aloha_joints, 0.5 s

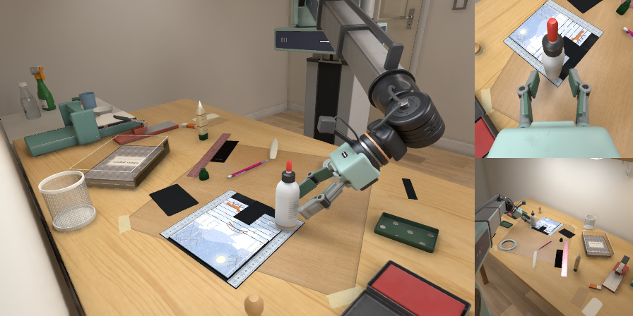R joints -48 75 223 225 -51 -79 -80, 771 537 60, 58 -49 -65, -65 -76 0, 53. Torso joints 702. Camera 1151 822 382, -56 -70 -44, -76 64 -5
[-0.834, 1.309, 0.223, 0.225, -0.889, -1.379, -1.388, 0.56, 0.702]

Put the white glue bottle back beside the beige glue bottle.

[-0.802, 1.306, 0.225, 0.227, -0.895, -1.352, -1.406, 0.56, 0.702]
